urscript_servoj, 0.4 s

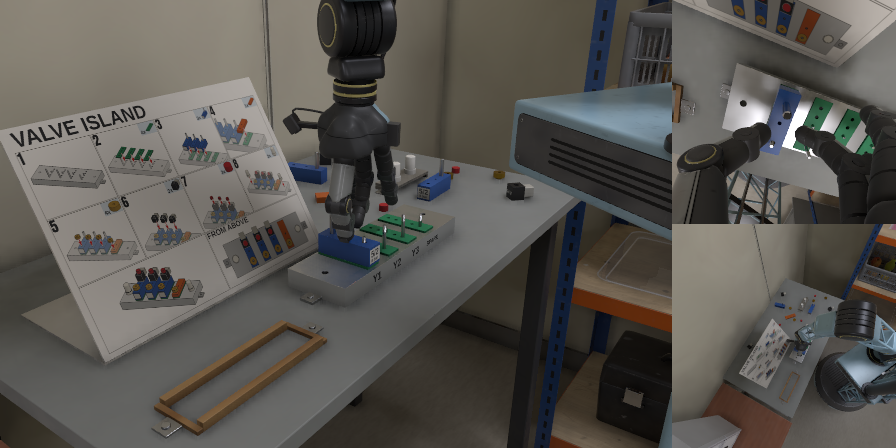R joints -65 36 -24 133 47 18 44, 398 325 91, 2 1 -100, 72 -69 1, 27, tips 0 -27 175, 30 94 176, 0 23 178, -30 108 170. Torso joints 549. Base. Camera -406 702 460, 84 -37 -39, -40 -91 -1
servoj([-1.1414, 0.6208, -0.4215, 2.3188, 0.8160, 0.3169, 0.7697])
rq_move(210)
set_thumb([0.000, -0.027, 0.175])
set_index([0.030, 0.094, 0.176])
set_middle([0.000, 0.023, 0.178])
set_ring([-0.030, 0.108, 0.170])
set_torso([0.549])
set_base([0.000, 0.000, 0.0000])

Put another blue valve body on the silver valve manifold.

servoj([-0.9156, 0.5564, -0.3404, 2.3203, 0.5828, 0.3191, 0.3317])
rq_move(154)
set_thumb([0.000, -0.045, 0.176])
set_index([0.030, 0.119, 0.161])
set_middle([0.000, 0.042, 0.178])
set_ring([-0.030, 0.121, 0.160])
set_base([0.000, 0.000, -0.0001])
